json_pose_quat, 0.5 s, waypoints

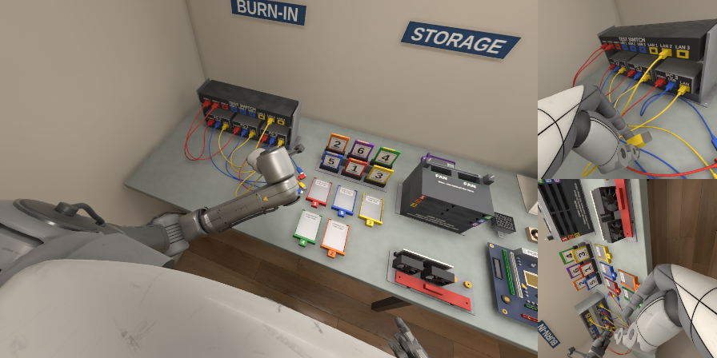R 230 -224 199, 62 71 32, 49 -4 -87, 9, tips 16 33 135, 16 68 135, 7 47 80, -11 44 71. L 553 205 133, 25 -13 -96, -44 -90 0, 1, tips 16 -38 134, 17 -62 136, 7 -48 68, -11 -47 60. Base. Head 22 55. Camera 118 27 746, 53 22 -82, 38 -93 0
{"right": {"position": [0.230, -0.224, 0.199], "rotation": [0.687, -0.578, 0.092, -0.431], "gripper": 0.009, "thumb": [0.016, 0.033, 0.135], "index": [0.016, 0.068, 0.135], "middle": [0.007, 0.047, 0.080], "ring": [-0.011, 0.044, 0.071]}, "left": {"position": [0.553, 0.205, 0.133], "rotation": [0.033, 0.964, -0.225, 0.139], "gripper": 0.001, "thumb": [0.016, -0.038, 0.134], "index": [0.017, -0.062, 0.136], "middle": [0.007, -0.048, 0.068], "ring": [-0.011, -0.047, 0.060]}, "base": [0.000, 0.000, 0.000], "head": [0.385, 0.959]}

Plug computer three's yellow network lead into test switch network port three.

{"right": {"rotation": [0.687, -0.578, 0.091, -0.431], "thumb": [0.015, 0.032, 0.134]}, "left": {"position": [0.645, 0.238, 0.159], "rotation": [0.000, 0.993, -0.055, 0.105], "gripper": 0.000, "thumb": [0.022, -0.075, 0.115], "index": [0.025, -0.025, 0.116], "middle": [0.007, -0.049, 0.068]}}
